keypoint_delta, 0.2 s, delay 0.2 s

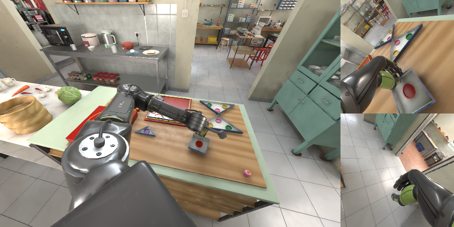R 495 384 -239, -1 100 0, 89 0 45, 15, tips 15 32 125, 21 62 125, 4 62 125, -12 62 122, -27 64 109. L 166 521 382, 0 100 1, -54 0 -84, 0, tips 18 -40 124, 27 -53 125, 5 -52 125, -12 -49 122, -28 -50 110. Base. Head 49 43. Camera 569, 0 68 73, 100 0 0

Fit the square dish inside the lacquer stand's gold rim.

R499500500505499502497499498i500501500m500499501r500500500l500500500 L459459566499500502504500498t501469483i493515493m500509496r501505498l500499500 B500500500 E500500
